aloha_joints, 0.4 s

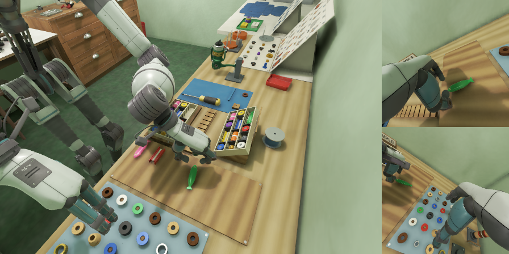R joints 26 34 3 129 30 -93 19, 583 -332 171, 0 0 -100, 100 0 0, 119, tips 21 -14 152, 30 130 154, 6 130 155. L joints 56 12 -54 97 -2 -95 69, 711 -50 38, 3 1 -100, -95 -32 -4, 18, tips 24 -31 133, 25 -86 136, 8 -54 92. Torso joints 493. Base. Camera 876 -366 582, -33 60 -73, 89 45 -3
[0.969, 0.211, -0.939, 1.693, -0.040, -1.655, 1.206, 0.15, 0.024, -0.031, 0.133, 0.025, -0.086, 0.136, 0.008, -0.054, 0.092, 0.456, 0.601, 0.045, 2.258, 0.528, -1.622, 0.339, 1.00, 0.021, -0.014, 0.152, 0.030, 0.130, 0.154, 0.006, 0.130, 0.155, 0.493, 0.000, 0.000, 0.000]

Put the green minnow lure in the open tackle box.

[0.963, 0.191, -0.946, 1.647, -0.060, -1.625, 1.220, 0.15, 0.024, -0.031, 0.133, 0.025, -0.086, 0.136, 0.008, -0.054, 0.092, 0.456, 0.601, 0.045, 2.259, 0.528, -1.621, 0.339, 1.00, 0.021, -0.014, 0.152, 0.030, 0.130, 0.154, 0.006, 0.130, 0.155, 0.493, 0.000, 0.000, 0.000]
